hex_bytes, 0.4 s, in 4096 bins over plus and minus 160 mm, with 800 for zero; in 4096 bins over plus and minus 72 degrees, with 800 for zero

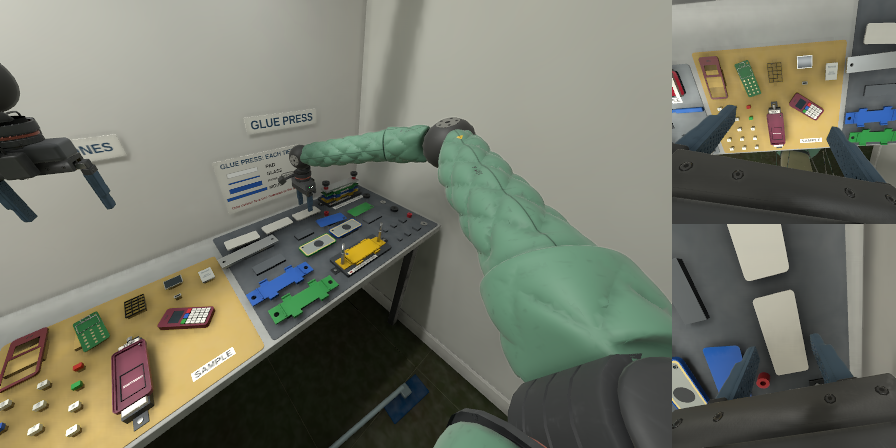R -128 496 823, 0 100 0, -64 0 77, 62. L -509 229 365, 0 100 0, 92 0 38, 110. Base. Camera 551, 0 59 81, 100 -1 0

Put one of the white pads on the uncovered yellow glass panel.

7EB7F77FE800800800704800800800800800800000800800800
